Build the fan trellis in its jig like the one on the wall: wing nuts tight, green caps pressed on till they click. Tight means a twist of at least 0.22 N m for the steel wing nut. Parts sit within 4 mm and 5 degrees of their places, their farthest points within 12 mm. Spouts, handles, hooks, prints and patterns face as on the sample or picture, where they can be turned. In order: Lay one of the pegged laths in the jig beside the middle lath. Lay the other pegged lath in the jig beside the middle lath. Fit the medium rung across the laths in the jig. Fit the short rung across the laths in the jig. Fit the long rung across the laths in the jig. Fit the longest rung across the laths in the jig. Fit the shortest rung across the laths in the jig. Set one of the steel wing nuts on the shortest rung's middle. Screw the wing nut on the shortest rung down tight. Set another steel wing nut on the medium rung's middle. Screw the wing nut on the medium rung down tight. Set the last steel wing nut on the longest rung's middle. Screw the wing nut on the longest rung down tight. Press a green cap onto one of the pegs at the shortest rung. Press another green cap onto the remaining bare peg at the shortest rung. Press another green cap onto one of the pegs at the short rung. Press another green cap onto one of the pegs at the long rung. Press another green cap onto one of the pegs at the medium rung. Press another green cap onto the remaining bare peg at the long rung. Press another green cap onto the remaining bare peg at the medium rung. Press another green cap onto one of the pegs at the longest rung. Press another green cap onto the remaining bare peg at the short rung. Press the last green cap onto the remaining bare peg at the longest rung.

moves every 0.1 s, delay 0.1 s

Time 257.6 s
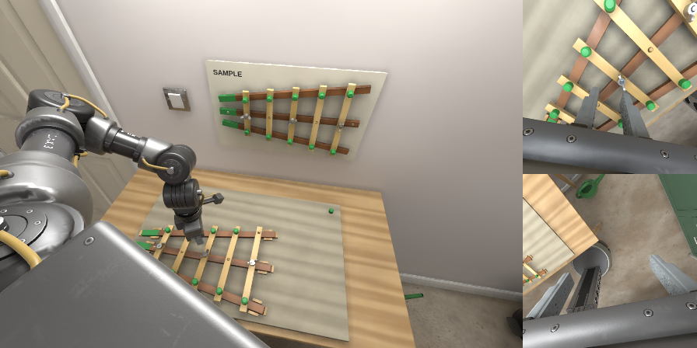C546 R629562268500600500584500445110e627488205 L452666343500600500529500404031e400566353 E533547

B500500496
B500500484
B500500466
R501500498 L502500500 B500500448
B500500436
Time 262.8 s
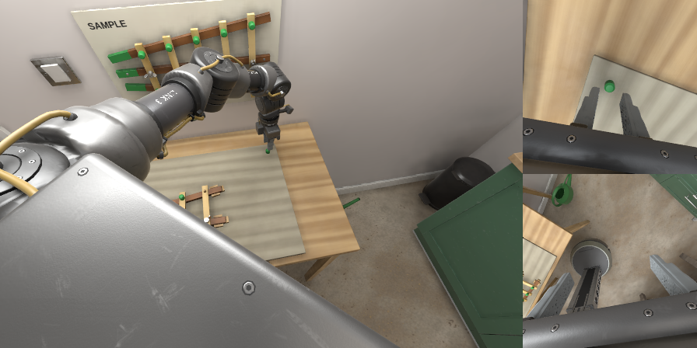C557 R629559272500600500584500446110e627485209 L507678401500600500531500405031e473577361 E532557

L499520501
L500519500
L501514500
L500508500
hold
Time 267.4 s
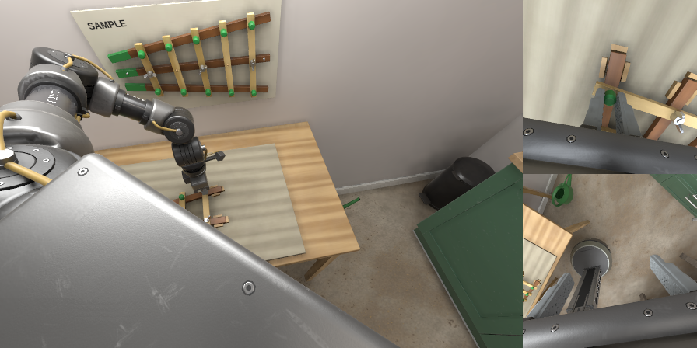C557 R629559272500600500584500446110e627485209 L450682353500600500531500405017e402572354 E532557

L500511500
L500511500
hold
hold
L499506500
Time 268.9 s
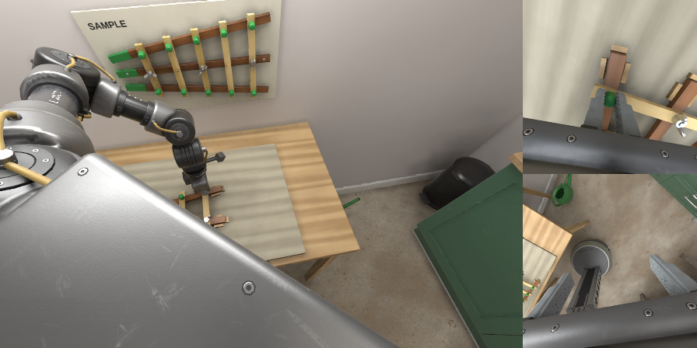C557 R629559272500600500584500446110e627485209 L450682353500600501531501405016e403572355 E532557

hold
L500500500500500500500
hold
L500499500
L499493499
L500484500
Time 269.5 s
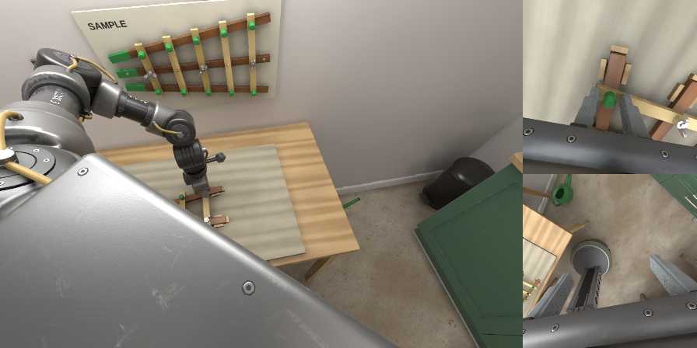C557 R629560272500600500584500446110e627485209 L450683353500600500530500405031e403573355 E532557

L500473500
L500464501500500500540
L500456503500500500540
L501450507499500500540
L500448511499500500529
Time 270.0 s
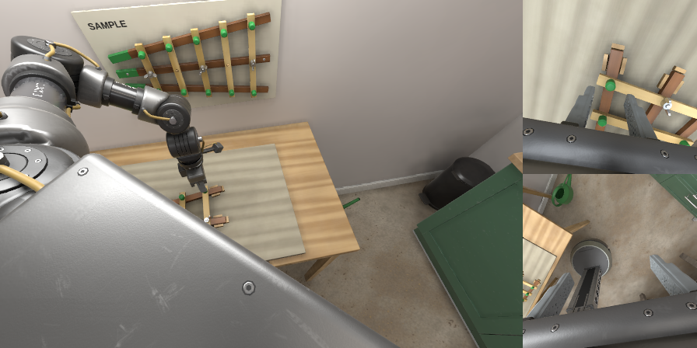C557 R629560272500600500584500446110e627485209 L450668354501600501530501405051e399565354 E532557

L500450513
L500461510500500501500
L500475506e499487501
L500488503e502491502
hold
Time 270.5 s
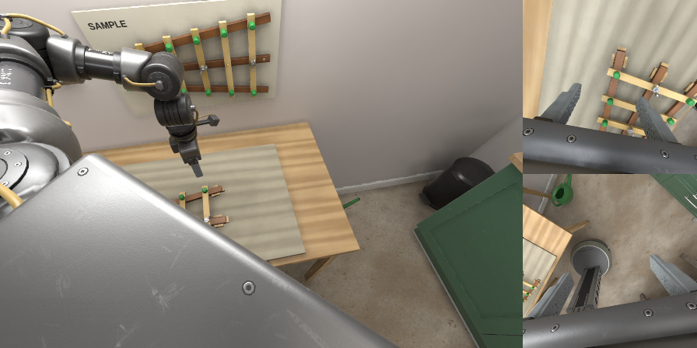C557 R629559272500600500584500446110e627485210 L450647359500600500530500405080e395555353 E532557

hold
hold
L500500500
hold
hold
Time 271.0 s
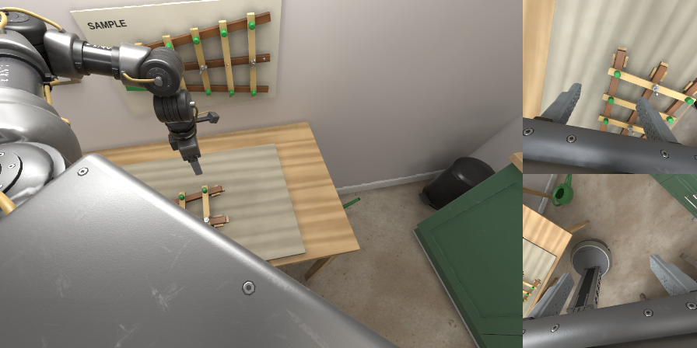C557 R629559272500600500584500446110e627485209 L450646359500600500530500405080e395553353 E532557

hold
hold
hold
hold
hold
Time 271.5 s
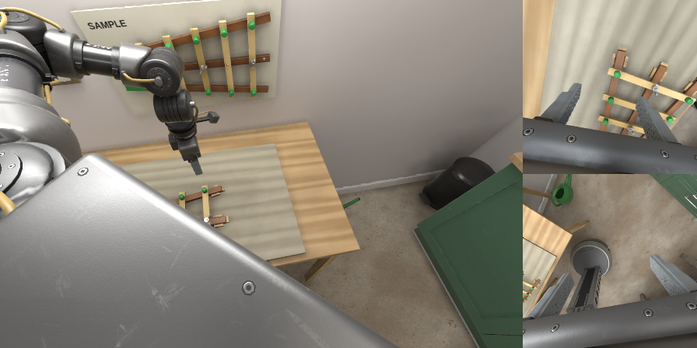C557 R629559272500600500584500446110e627485209 L450646359500600500530500405080e395553353 E532557

done
